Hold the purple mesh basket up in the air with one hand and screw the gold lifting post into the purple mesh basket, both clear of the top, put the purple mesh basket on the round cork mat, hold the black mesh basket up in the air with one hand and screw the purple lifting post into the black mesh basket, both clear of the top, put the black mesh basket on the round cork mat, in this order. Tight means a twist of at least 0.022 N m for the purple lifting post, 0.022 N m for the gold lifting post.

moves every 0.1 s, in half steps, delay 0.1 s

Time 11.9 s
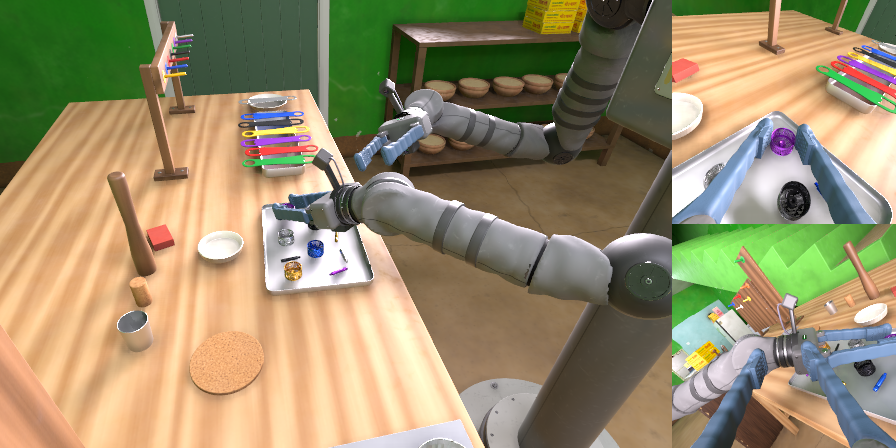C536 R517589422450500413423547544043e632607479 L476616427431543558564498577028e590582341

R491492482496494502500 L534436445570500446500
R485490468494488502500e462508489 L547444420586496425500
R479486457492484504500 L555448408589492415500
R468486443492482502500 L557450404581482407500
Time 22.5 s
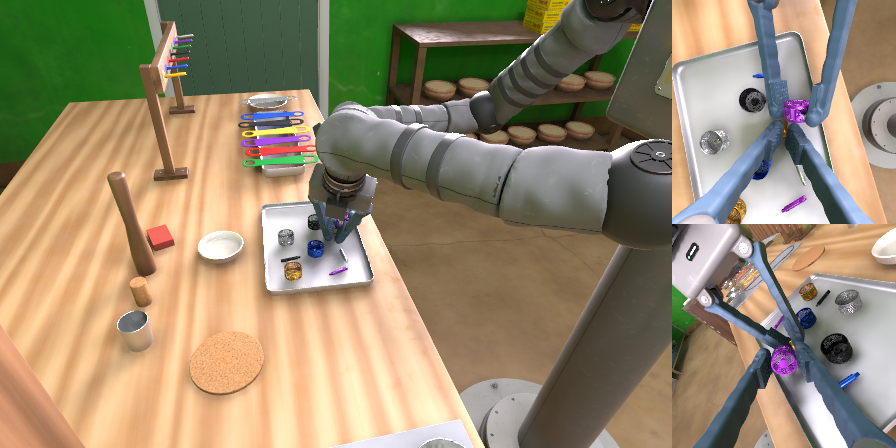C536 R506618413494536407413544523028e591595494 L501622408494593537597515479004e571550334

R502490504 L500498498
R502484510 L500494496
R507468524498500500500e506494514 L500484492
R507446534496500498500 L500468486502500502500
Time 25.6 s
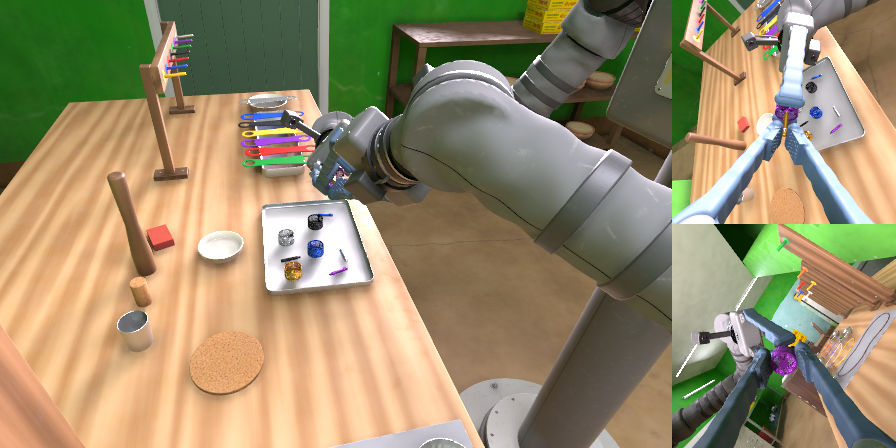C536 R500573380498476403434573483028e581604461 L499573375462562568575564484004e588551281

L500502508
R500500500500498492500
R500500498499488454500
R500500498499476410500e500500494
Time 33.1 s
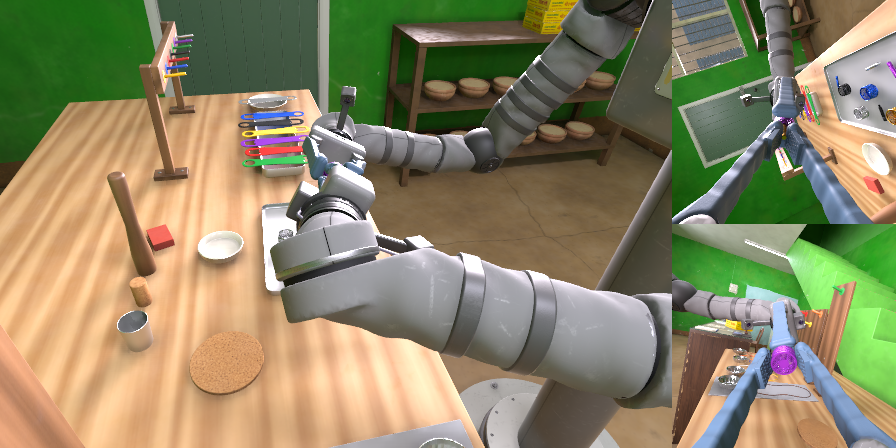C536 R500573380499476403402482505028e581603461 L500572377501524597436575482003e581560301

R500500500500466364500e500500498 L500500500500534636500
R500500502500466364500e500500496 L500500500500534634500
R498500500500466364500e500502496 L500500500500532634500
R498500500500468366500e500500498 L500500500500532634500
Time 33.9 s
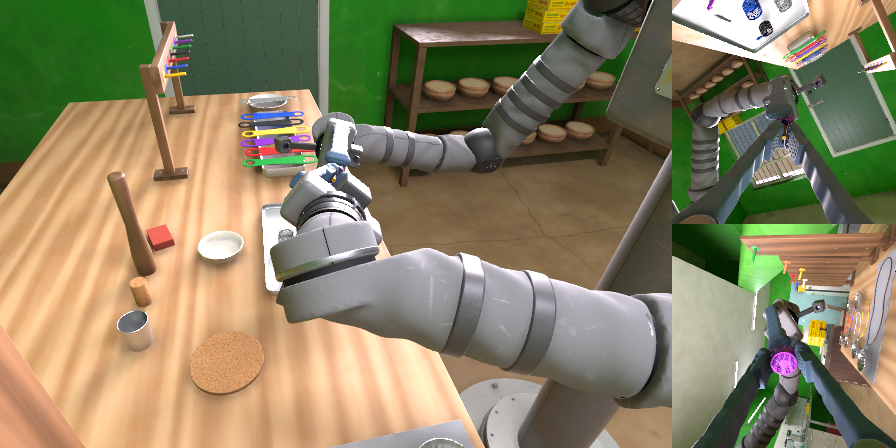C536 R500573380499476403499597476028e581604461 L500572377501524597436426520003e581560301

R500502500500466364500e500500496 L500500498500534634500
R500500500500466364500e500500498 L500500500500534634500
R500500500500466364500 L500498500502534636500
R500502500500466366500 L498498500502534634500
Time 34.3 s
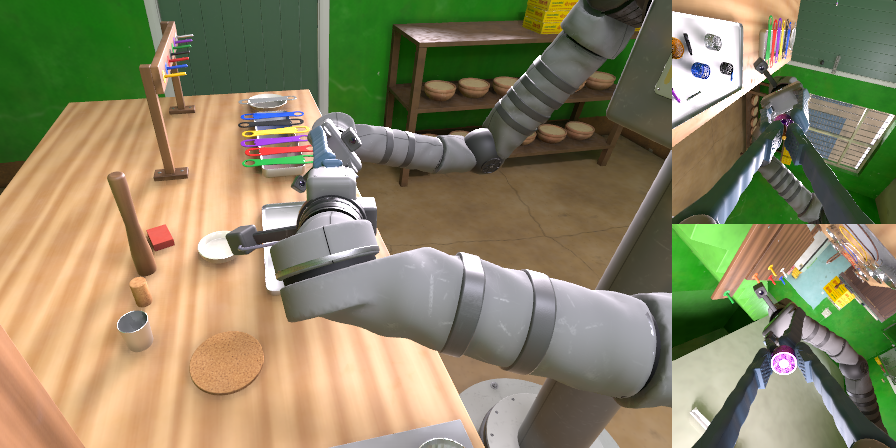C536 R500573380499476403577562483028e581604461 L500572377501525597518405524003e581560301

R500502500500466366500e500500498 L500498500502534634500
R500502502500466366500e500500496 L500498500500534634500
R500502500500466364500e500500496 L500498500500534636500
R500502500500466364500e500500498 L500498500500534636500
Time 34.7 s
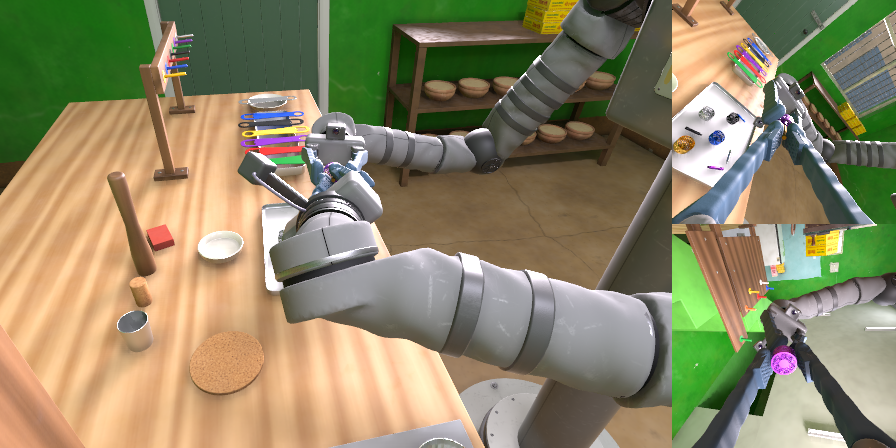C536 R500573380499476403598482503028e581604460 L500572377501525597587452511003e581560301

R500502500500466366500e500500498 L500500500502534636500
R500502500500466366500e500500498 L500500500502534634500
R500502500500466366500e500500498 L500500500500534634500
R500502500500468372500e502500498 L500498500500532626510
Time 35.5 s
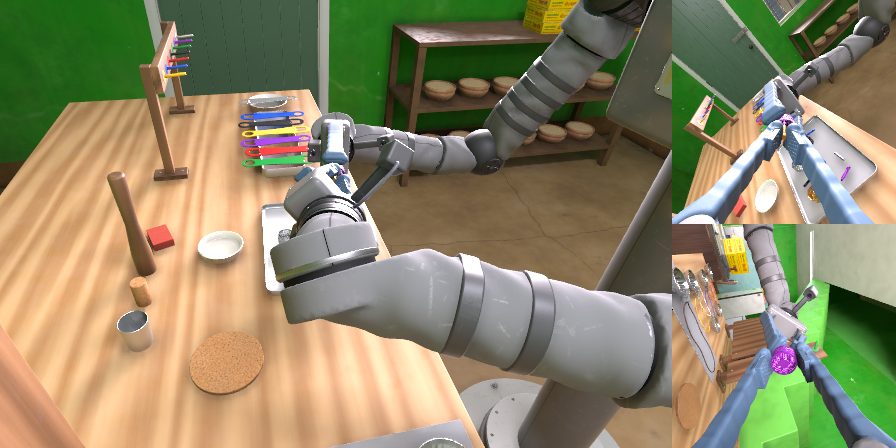C536 R500573380499476403500403524028e581604460 L500572377501524597564575481013e582561301

hold
hold
R500500500
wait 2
R500500500502512548500 L500502500498488452500
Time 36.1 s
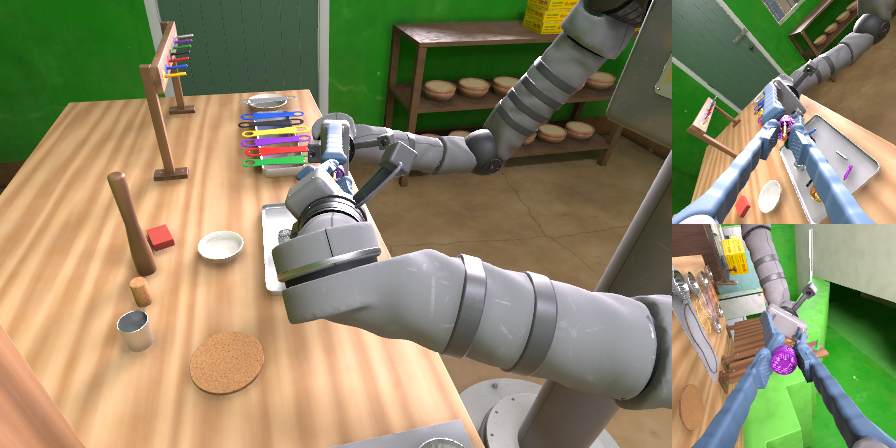C536 R500573380499476403500403524028e581604460 L500572377501524597564575481013e582561301

R500500500501524594500 L500500500499476406500
R500500500500532626500e500500500 L500500500500468374500
R500500500500532632500e500500498 L500500500500468366500
R500500500500534634500e498500498 L500500500500466364500
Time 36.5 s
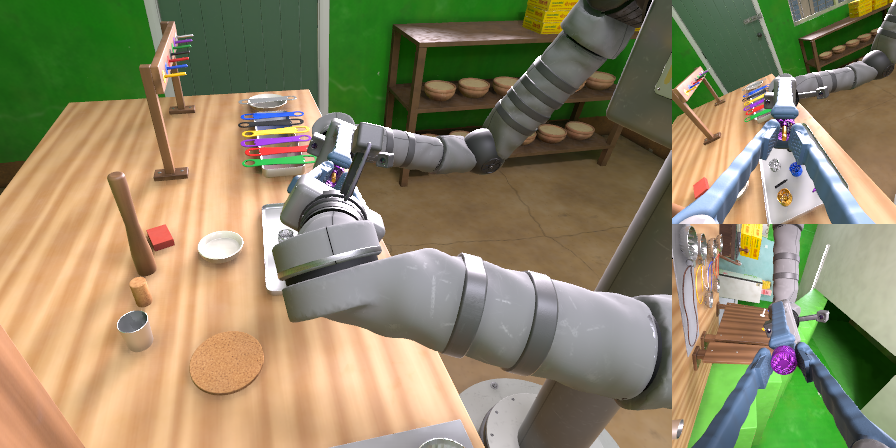C536 R500573380499475403555419520028e581604460 L500572377501524597596528492013e582560301

R500500502502534634500e498498502 L500500500500466366500
R500500500502534634500e500500502 L500500500500466366500
R500500500502534634500e498500502 L500500500500466366500e500504506
R500500500500534636500e498500502 L500500500500466364500
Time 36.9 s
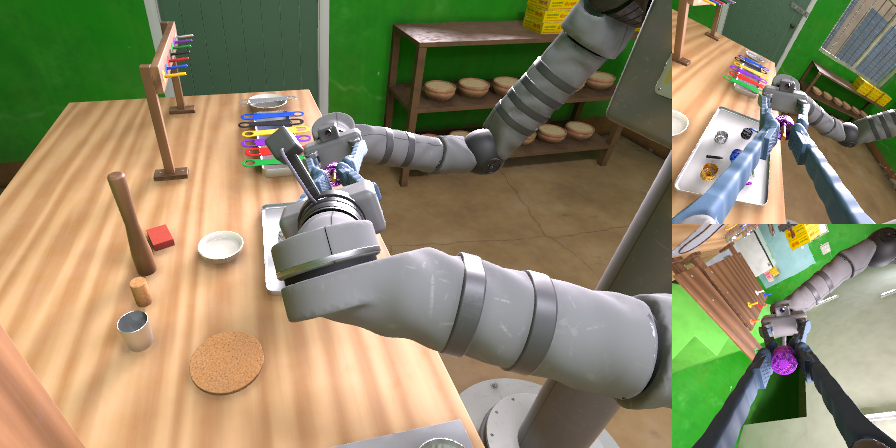C536 R500573380499476403599489501028e581604460 L500572377501524597584446512013e581560301

R500498500500534636500e498500502 L500500500500466364500
R500500500500534634500e500500502 L498500500500466366500
R500500500500534634500e500500502 L500500500500466366500
R500500500500534634500 L500500500500466366500
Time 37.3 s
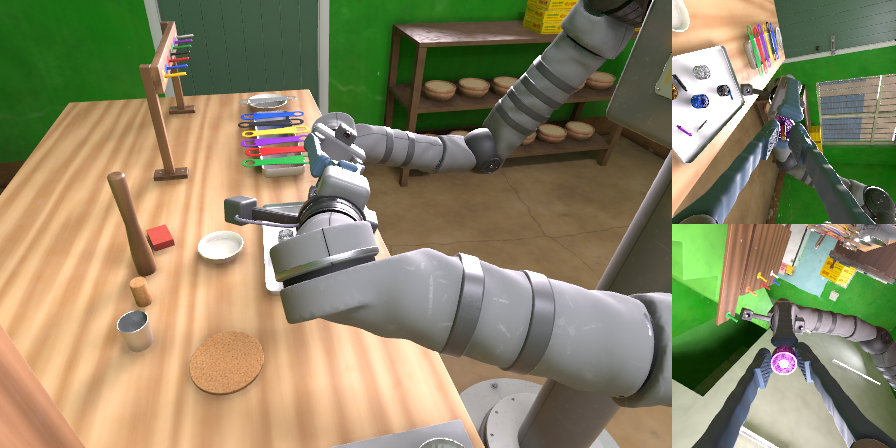C536 R500573380499476403572567482028e581604461 L500572377501524597511404524013e581561301

R500500500500534636500 L500500500500466366500
R500500500500534636500e500500500 L500500500500466366500
R500500500500534634500e500500496 L500500500500466364500
R500500500500534634500e500500496 L500500500500466364500
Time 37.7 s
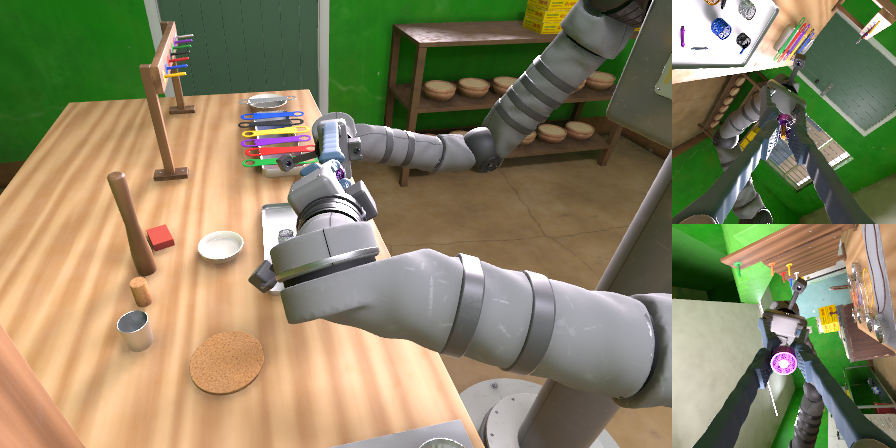C536 R500573380499476403492597476028e581604461 L500572377501524597431430518013e582561301

R500500500500534634500 L500500500500466364500
R500500500500534634500 L500500500500466366500
R500500500500534634500e500500500 L500500500500466366500
R500500500500534636500e500500498 L500500500500468366500
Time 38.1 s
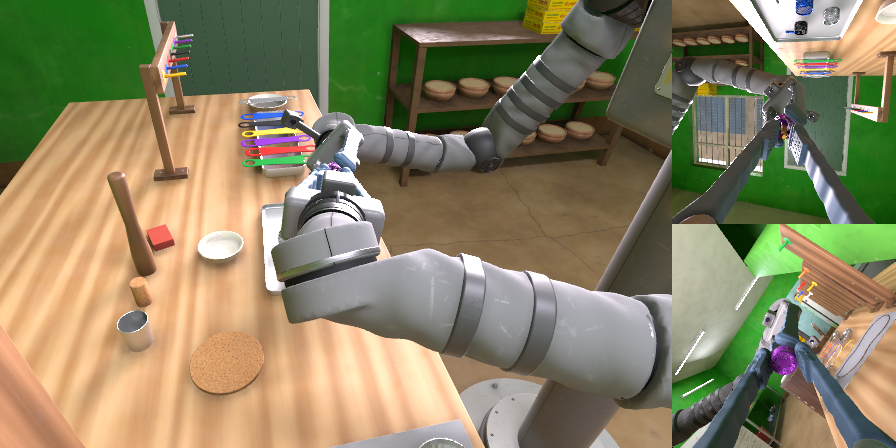C536 R500573380498475403419557487028e581603461 L500572377501524597400508499013e582561301

R500500500500534636500e500500498 L500500500500468364500
R500500500502534634500 L500500500500466364500
R500500500502532634500e500500500 L500500500500466364500
R502500500502532634500e500500498 L500500500500466366500
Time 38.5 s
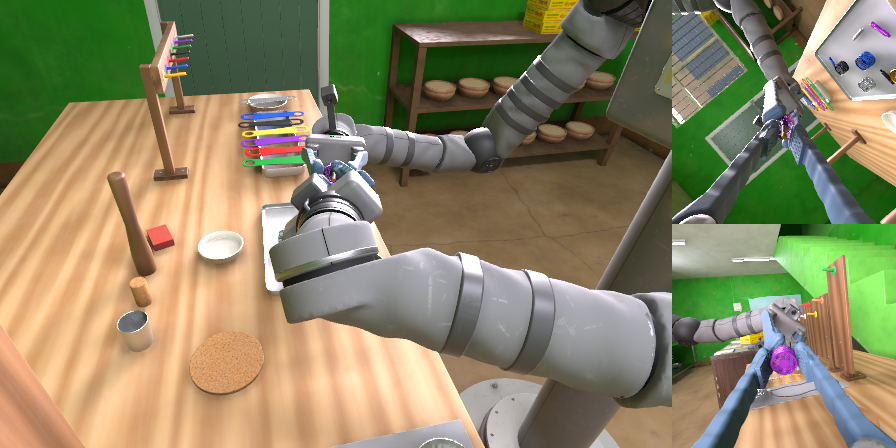C536 R500573380498476403403475508028e581603461 L500572377501524597442579481013e581560300

R500500500500530628500 L500500500500468374487
R500500500499522588500 L500500500499478412500
R500500500499510544500
hold
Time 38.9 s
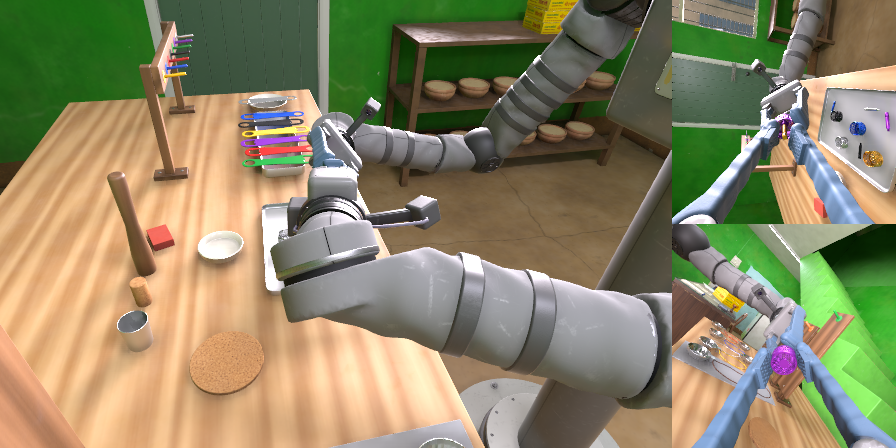C536 R500573380499476403443420521028e581603461 L500572377501525597509596475012e581560300

R500500500
hold
hold
hold
R500500500500490452500 L500498500501512546500
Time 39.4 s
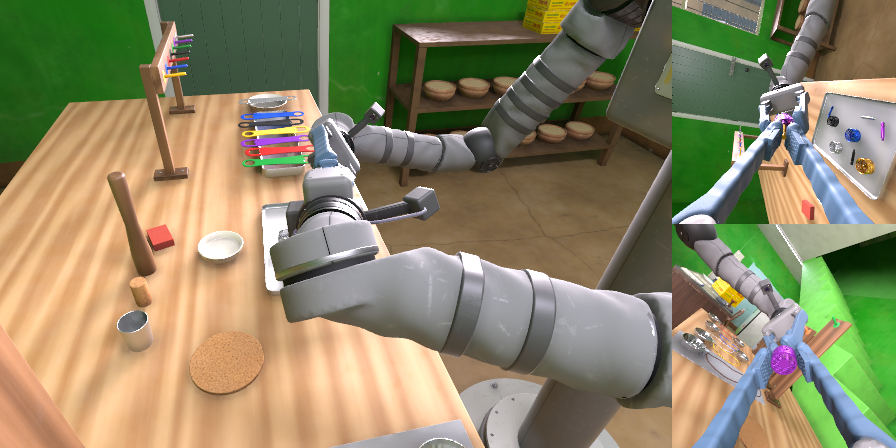C536 R500573380499476403445419521028e581603461 L500572377501525597511596475003e581560300

R500500500501478406500 L500498500501524594500
R500500500500468374500e502502498 L500500500500532626500e502508504
R500502500500466368500e500502494 L500500500500532634500
R500502500500466366500 L500500500500534634500
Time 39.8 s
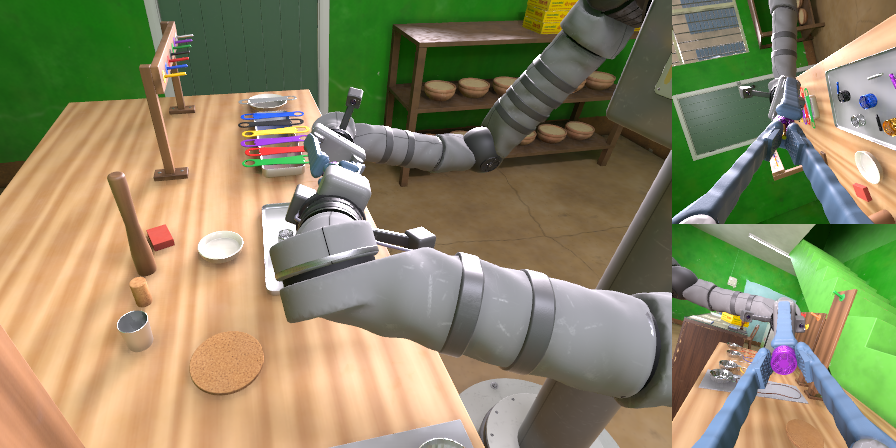C536 R500573380499476403404472508028e581603461 L500572377501524597445581480003e582560301

R500500500500466366500 L500500500500534634500
R500500502500468364500e502500500 L500500502500534634500
R500500500500468364500e502502498 L500500500500534636500
R500500500500466364500e502502498 L500500500500534636500
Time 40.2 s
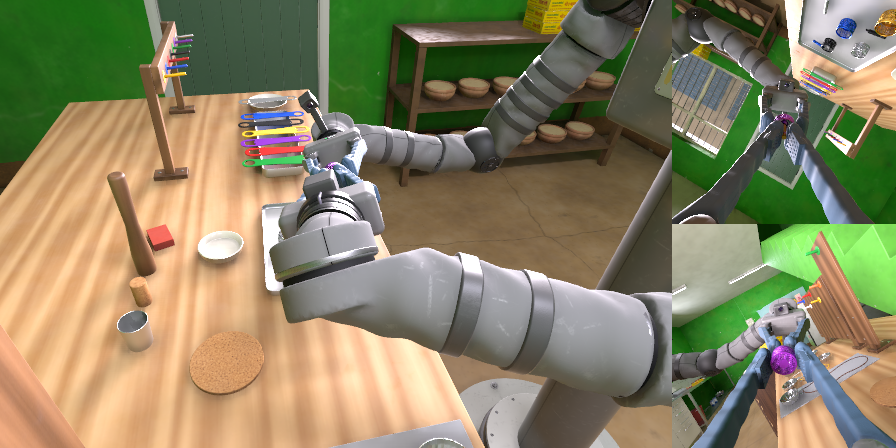C536 R500573380499476403416553488028e581604461 L500572377502524597401511499004e581560301

R498500500500466366500e498500498 L500500500500532636500
R498500500500466366500e498500498 L500500500500532634500
R500500500502466366500 L500500500500532634500
R500500500502468366500 L500500500500534634500
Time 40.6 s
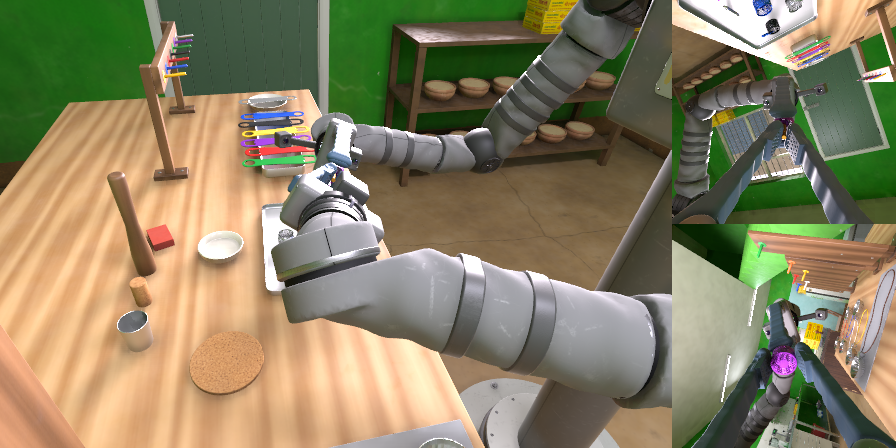C536 R500573380499475403489596476028e581603461 L500572377501524597428433517004e582561301

R500500500502468366500e502500500 L500500500500534636500
R500502500500468366500e502502494 L500500500500534636500
R500502500500466364500e500500494 L500500500500534636500
R500502500500466364500 L500500502500534634500
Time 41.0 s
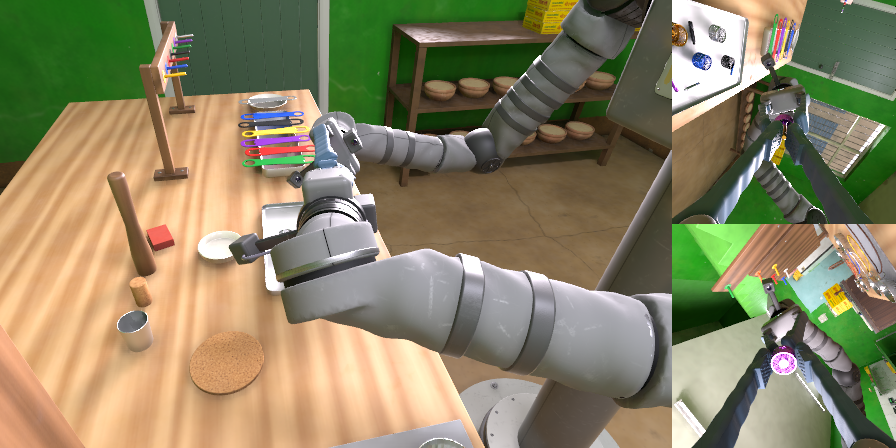C536 R500573380499476403569570481028e581604460 L500572377501524597508403524004e581561301

R500500500500466366500 L500498502500534634500
R500502500500466366500 L500498500500534634500
R500502500500466366500e500500498 L500498500500534636500
R500502500500466364500e500502494 L500498500502534636500
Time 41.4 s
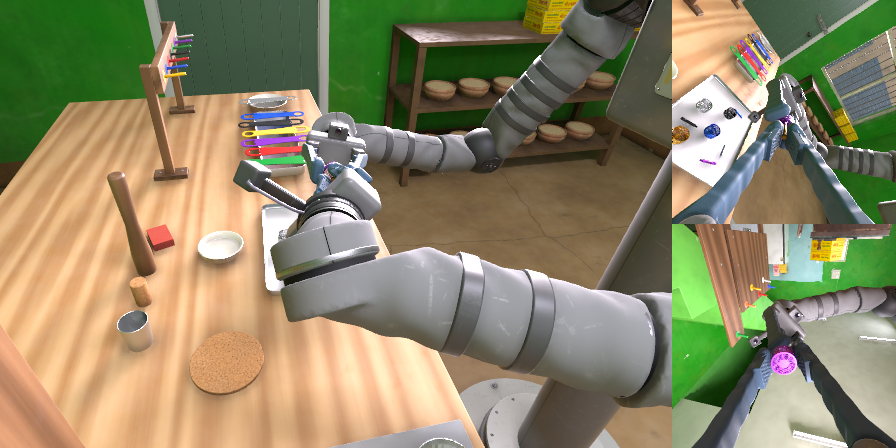C536 R500573380499476403600493500028e581604461 L500572377501525597582444513004e581560301

R500502500500466364500e500502494 L500498500502534634500
R500502500500466364500e500500498 L500498500500534634500
R500502500500466366500e500500498 L500498502500534634500
R500502500500466366500e500500498 L500498500500534634500
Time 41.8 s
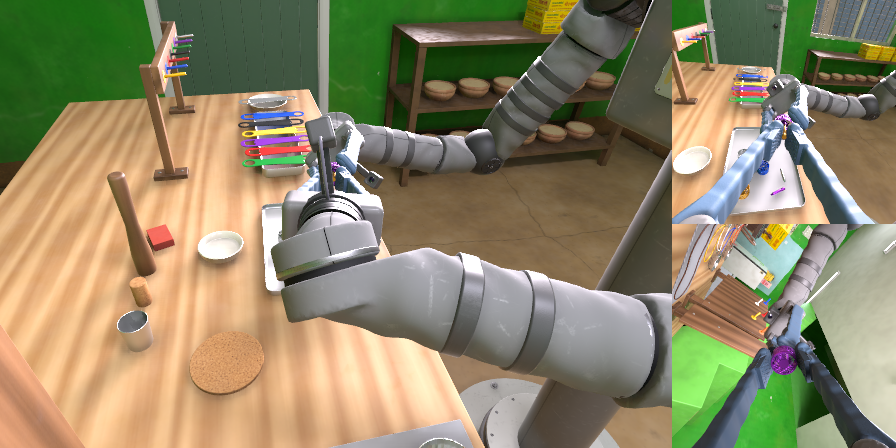C536 R500573380499476403558421519028e581604460 L500572377501525597597525493004e582560301

R500502500500468374500e500500498 L500500500502532628510
R500502500501478412500 L500500500501522588507
R500502500501490456500
L500498500500502512500
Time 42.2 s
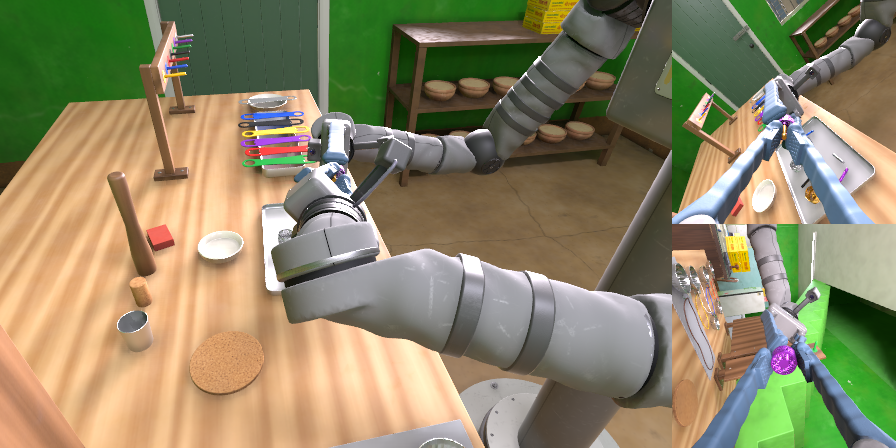C536 R500573380499476403501403524028e581604460 L500572378501524597564574481016e582561301

L500502500500500502500
hold
hold
L500500500
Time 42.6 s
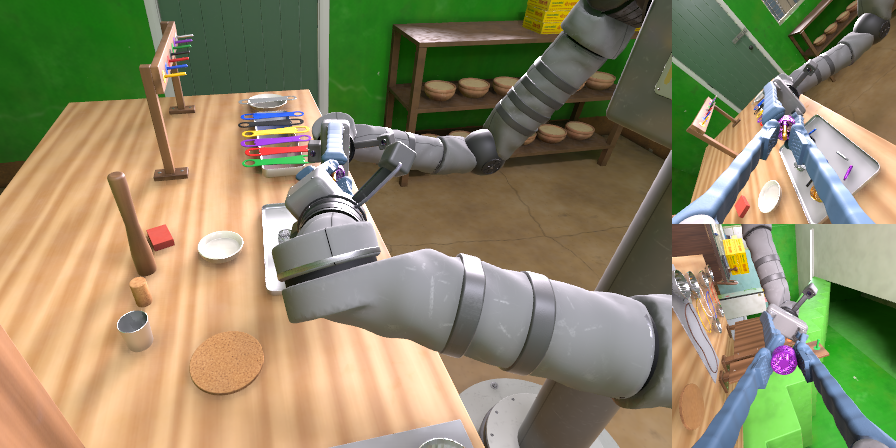C536 R500573380499476403500403524028e581604460 L500572378501524597564575481013e582561301

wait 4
R500500500499512546500 L500500500498488452500
R500500500501524594500 L500500500499476406500
R500500500500532626500e498500502 L500500500500468374500
R500500500500532632500e498500500 L500500500500466368500
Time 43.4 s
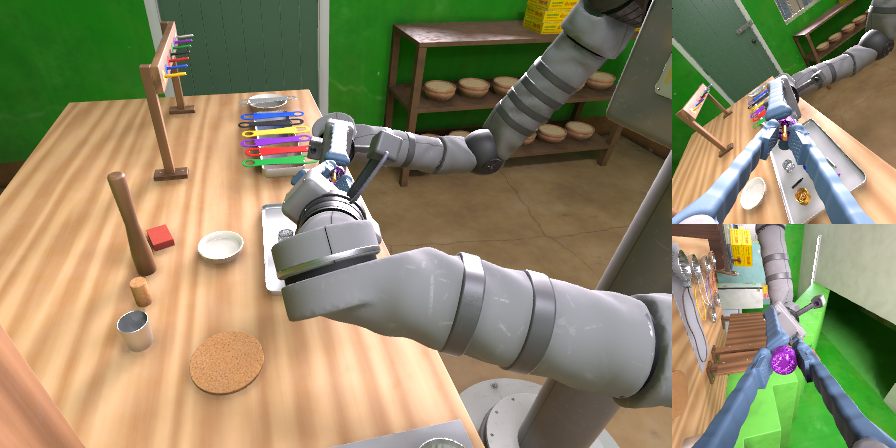C536 R500573380498476403536409522028e581604460 L500572378501525597587547487013e582560301

R500500500500532634500e498500498 L500500500500466366500
R498500500502534634500e498500500 L500500500500466366500e500504506
R498500500502534634500e500500502 L500500500502466364500
R500500500500534634500e500500502 L500500500502466364500
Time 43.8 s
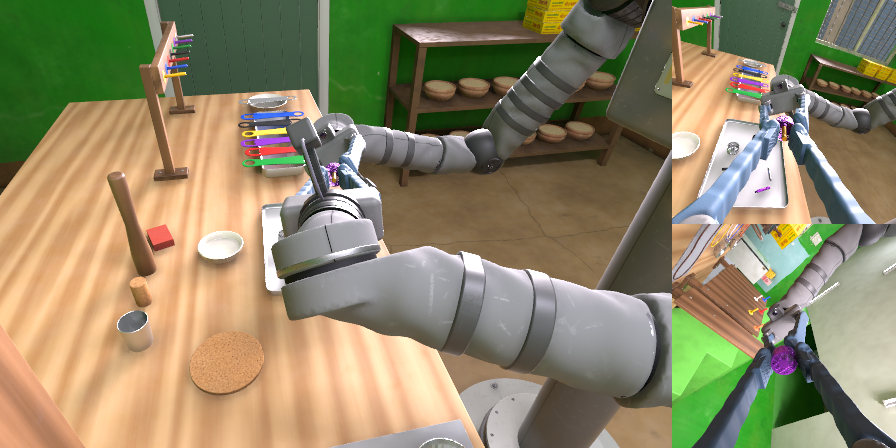C536 R500573380499476403595468507028e581604460 L500572378501525597594465508013e582561301

R500500500500534636500e500500502 L500500500500466366500
R500500500500534636500e500500502 L500500500500466366500
R500500500500534634500e500500502 L500500500500466366500
R500500500500534634500e500500502 L500500500500466364500
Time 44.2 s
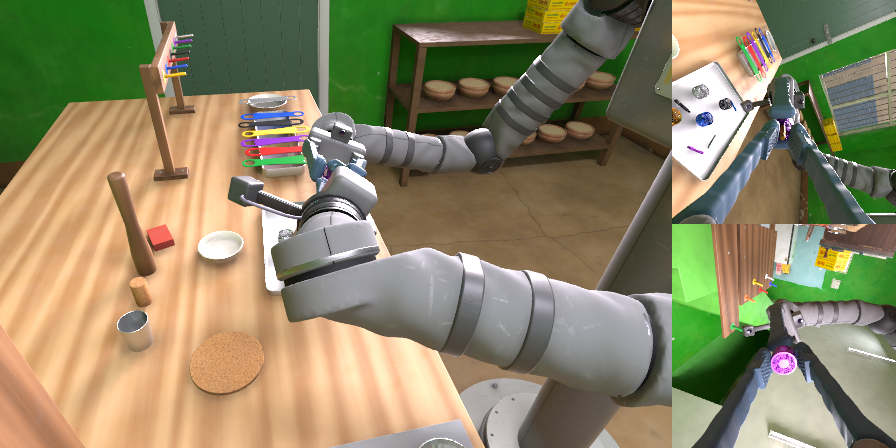C536 R500573380499476403585551486028e581604461 L500572378501524597532408523013e582561301

R500500500500534634500e500500502 L500500500500466364500
R500500500500534634500 L500500500500466366500
R500500500500534634500 L500500500500466366500
R502500500500534636500e500500500 L500500500500466366500
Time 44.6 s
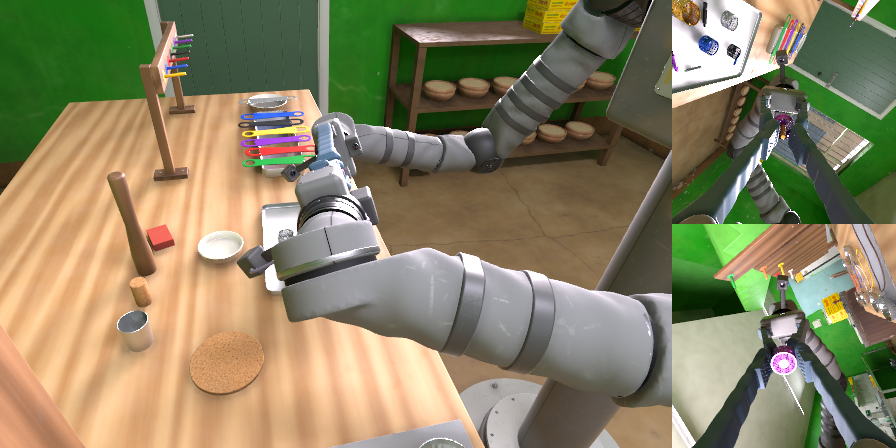C536 R500573380499476403515596476028e581603461 L500572377501524597448417521013e582561301

R502500500500534636500e500500496 L500500500500466364500
R500500500500534634500e500500496 L500500500500466364500
R500500500500534634500 L500500500500466364500
R500500500500534634500 L500500500500468366500
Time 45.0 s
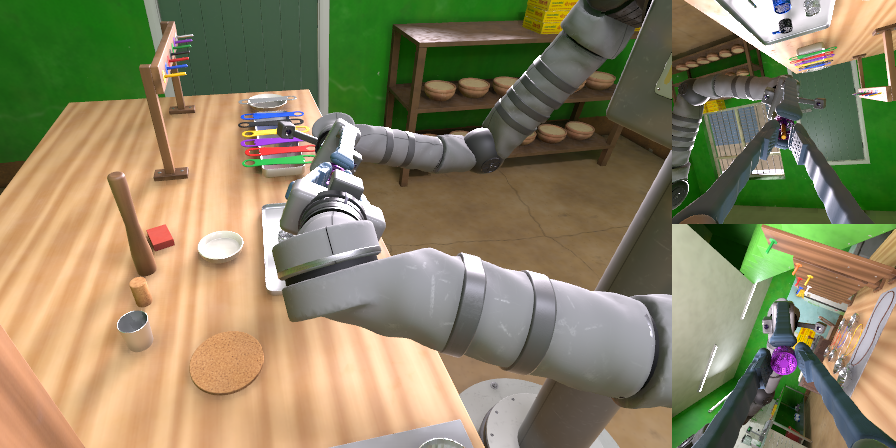C536 R500573380499476403433572483028e581604461 L500572377501524597401487504013e582561301

R500500500500534636500e500500500 L500500500500466366500
R500500500500534634500e500500498 L500500500500466366500
R500500500500534634500e500500496 L500500500500466366500
R500500500502534634500e498500500 L500500500502466366500
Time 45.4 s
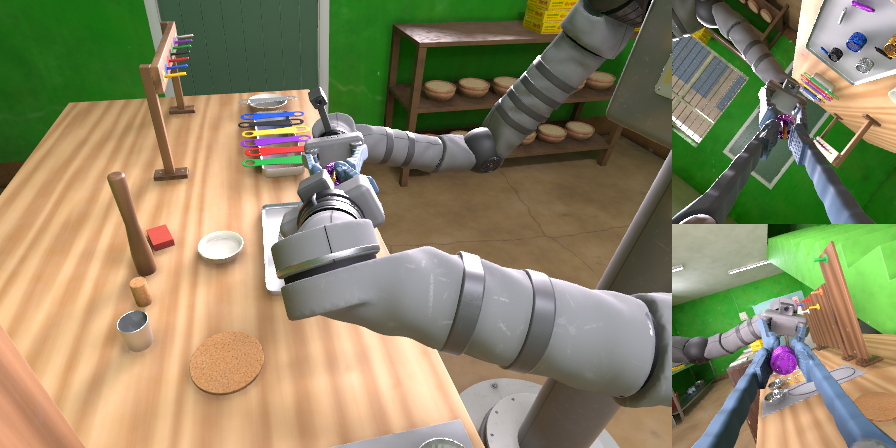C536 R500573380499475403400496502028e581604461 L500572377501525597426565484013e582560301

R500500500502534636500e498500500 L500500500502466364500
R500500500502532628500e498500500 L500500500500468372487
R500500500501520588500 L500500500499478412500
R500500500499510542500 L500500500501490458500
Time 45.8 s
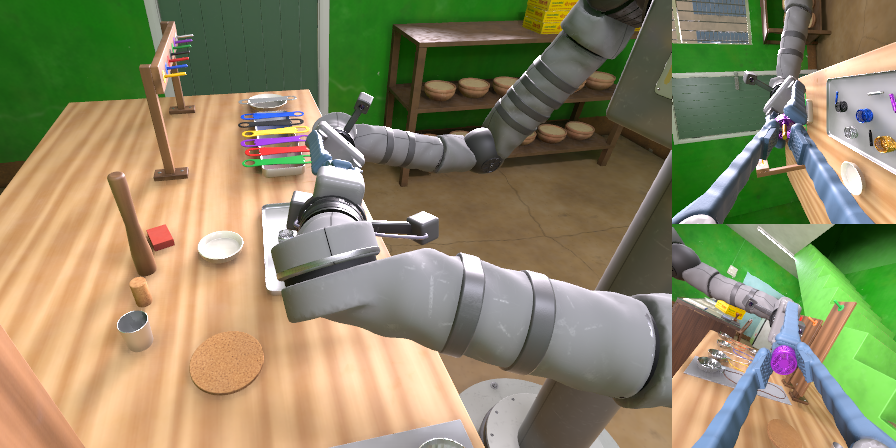C536 R500573380499476403437425520028e581604461 L500572377501524597501597476013e581560301

R500500500500502512500
hold
L500498500500500500500
R500500500500500500500
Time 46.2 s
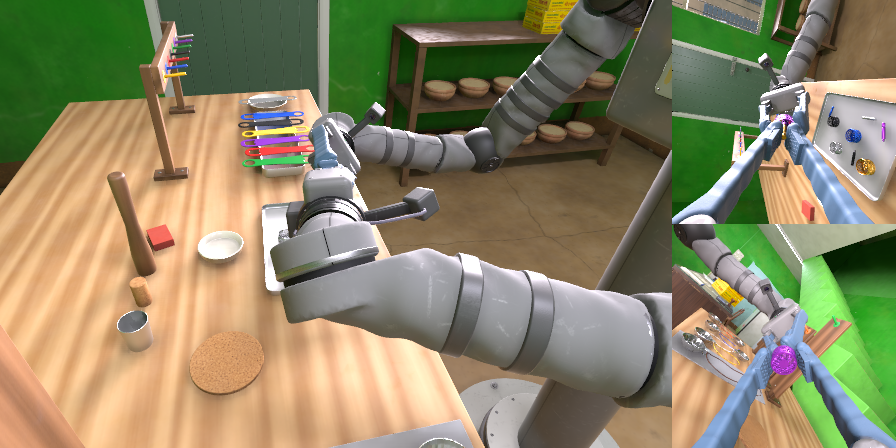C536 R500573380499476403445419521028e581603461 L500572378501524597511596476003e581560301

hold
hold
R500502500500488452500 L500500500499512546500
R500502500499476406500 L500500500501524594500
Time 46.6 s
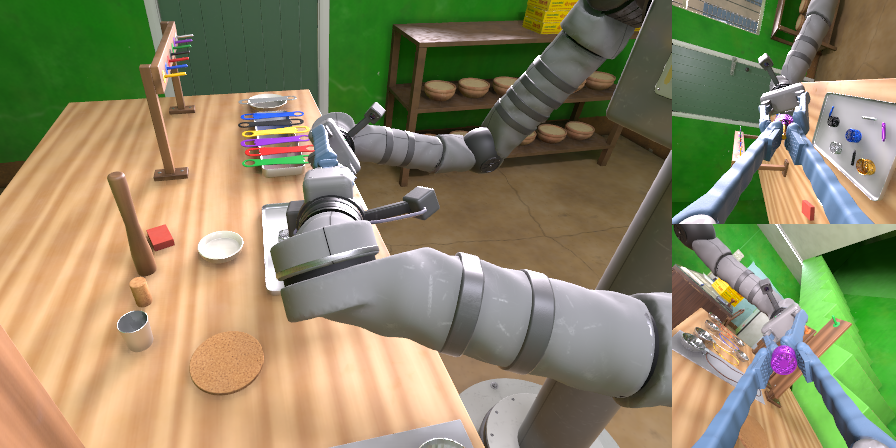C536 R500573380499476403439423520028e581603461 L500572377501524597504597476003e581560301

R500500502500468374500e502500498 L500500500500532626500
R500500502500468368500 L500498500500532632500
R500500500500468366500 L500498500500532634500
R500500500500468364500 L500500500500534634500
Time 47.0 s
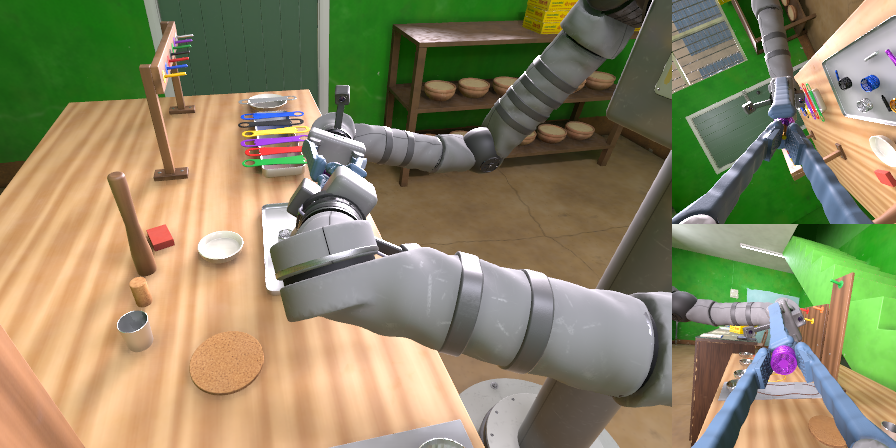C536 R500573380499476403400492503028e581603461 L500572378501524597429568484003e581560301

R500500500500466364500e502500498 L500500500500534634500
R500500500500466366500e500502496 L500500500500534634500
R500500500500466366500e500500496 L500500500500532636500
R498500500500468366500e500500498 L500500500500532636500
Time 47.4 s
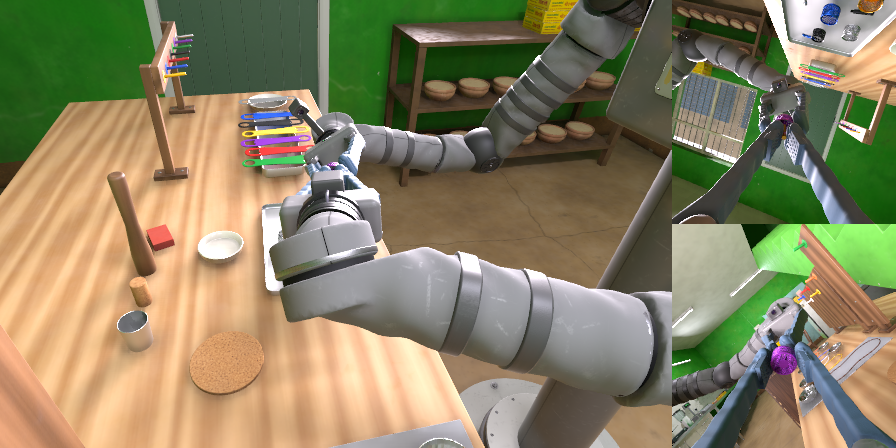C536 R500573380499476403430570483028e581603461 L500572378502524597400491504003e581560301

R500500500500468366500e502500500 L500500500500532634500
R500500500502468366500 L500500500500534634500
R500502502500466366500e500500500 L500500500500534634500
R500502502500466366500e500500498 L500500500500532634500
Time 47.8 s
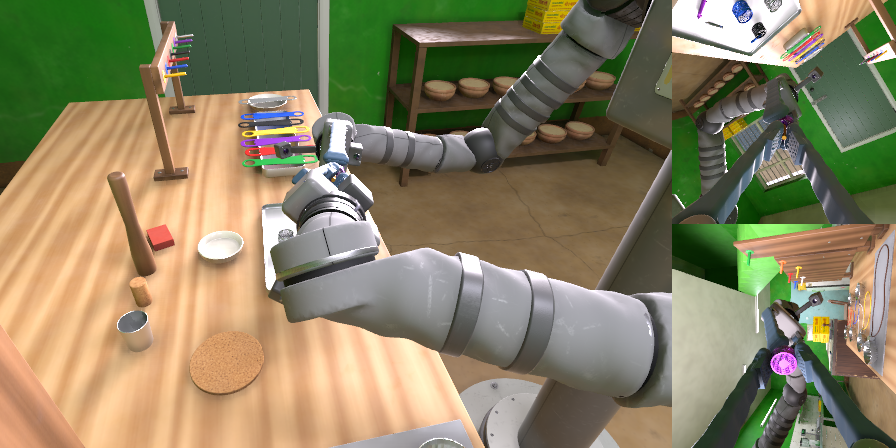C536 R500573380499476403510597476028e581604461 L500572378502524597444420521003e581560301

R500502500500466364500e500500496 L500500500500532634500
R500500500502466364500e498500500 L500498500500534634500
R500502500502466364500e498500500 L500498500500534636500
R500502500500466366500 L500498500500534636500
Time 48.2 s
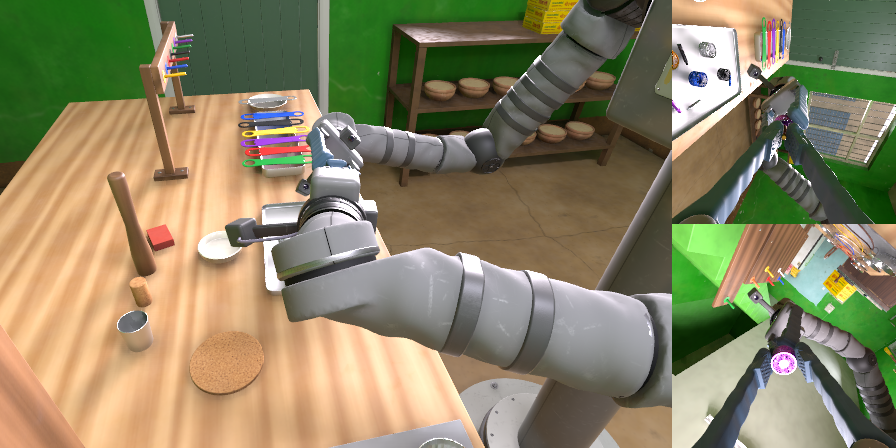C536 R500573380498476403583554485028e581604461 L500572378501524597527407523003e581560301

R500502500500466366500 L500498500500534634500
R500502500500466366500 L500498500500534634500
R500502500500466364500e500500498 L500498500500534634500
R500502500500466364500e500502494 L500500500500534634500
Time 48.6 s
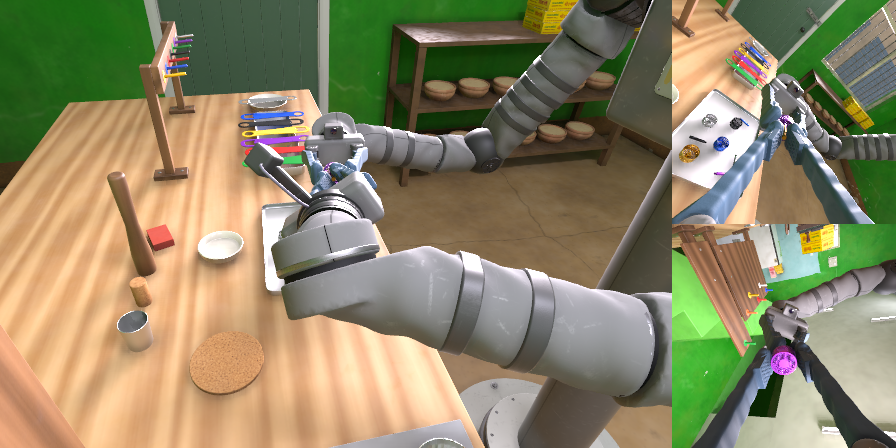C536 R500573380499476403596472506028e581604461 L500572378501525597591461509004e581560301

R500502500500466364500e500502494 L500500500500534634500
R500500502500466368500e500500498 L500502500500534632500
R500500500500470378500 L500502500500530620500
R500500500499474392500 L500502500501526606500
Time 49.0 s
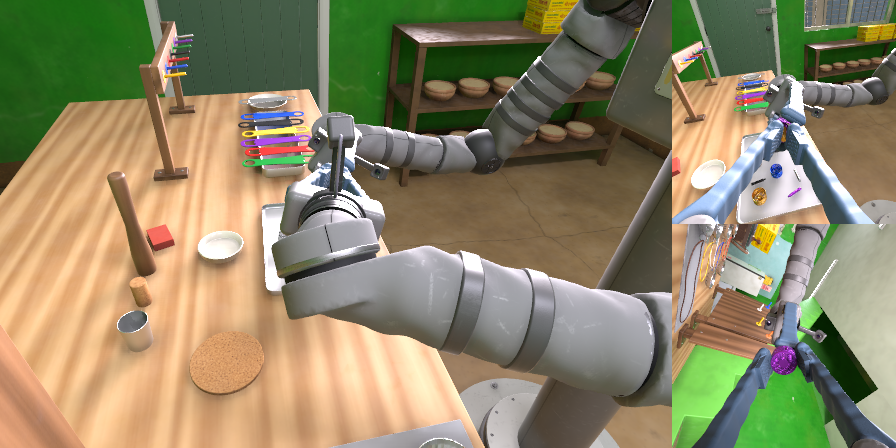C536 R500573380499476403542412521028e581604460 L500572378501524597591540489004e582561301

R500500500499480418500 L500500500501520582500
R500500500498486444500 L500500500500516560500
R500500500499492472500 L500500500499510534500
L500500500501504516500
